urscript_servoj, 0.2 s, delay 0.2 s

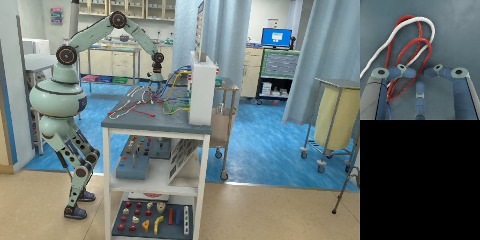R joints -19 41 88 -4 44 5, 516 183 868, 0 0 -100, 96 28 0, 21, tips 0 -18 133, 16 9 132, -16 10 133. Torso joints 274. Base. Camera 658 -1708 1336, 2 94 -33, 100 0 7
servoj([-0.3282, 0.7071, 1.5349, -0.0633, 0.7653, 0.0832])
rq_move(217)
set_thumb([0.000, -0.018, 0.133])
set_index([0.016, 0.009, 0.132])
set_middle([-0.016, 0.010, 0.133])
set_torso([0.274])
set_base([0.000, 0.000, 0.0000])

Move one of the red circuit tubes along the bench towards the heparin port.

servoj([-0.3274, 0.7268, 1.5316, -0.0643, 0.7495, 0.0926])
set_thumb([0.000, -0.019, 0.132])
set_middle([-0.017, 0.010, 0.133])
